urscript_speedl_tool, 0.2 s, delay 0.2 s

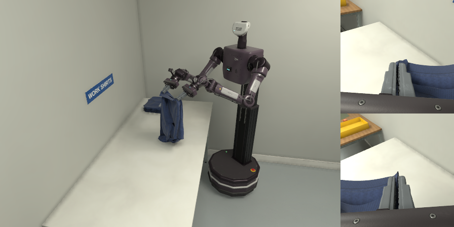R -77 669 1613, -62 40 -67, -72 5 69, 4. L 30 670 1484, -81 40 -42, -49 -8 87, 3. Base. Camera 1909, -2 47 88, 100 4 0

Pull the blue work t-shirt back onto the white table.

speedl(in_tool([0.001, 0.003, -0.010, 0.00, 0.00, 0.00]), a=5) # right
rq_move(249) # right
speedl(in_tool([0.001, 0.006, -0.008, 0.00, 0.00, 0.00]), a=5) # left
rq_move(255) # left
set_base([0.034, 0.018, 0.00])
